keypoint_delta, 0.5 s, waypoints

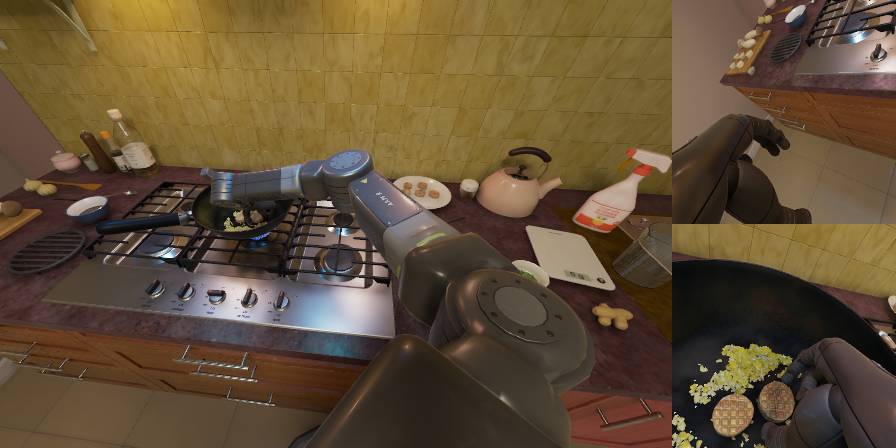R -253 505 598, -23 96 15, 56 0 83, 30, tips 15 15 124, 15 77 125, 7 43 70, -9 41 63, -21 40 56. L -484 345 -21, 0 100 0, 72 0 -70, 68, tips 15 -5 125, 24 -88 125, 7 -89 126, -10 -41 66, -22 -39 59. Base. Head -46 42. Camera 568, 0 67 74, 100 0 0

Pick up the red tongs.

R500488500498500496503500504t500498500i500503500m500500504r500500504l500500502 L500500500503500497497500503t500500500i500500500m500499500r500499500l500500499 B500500500
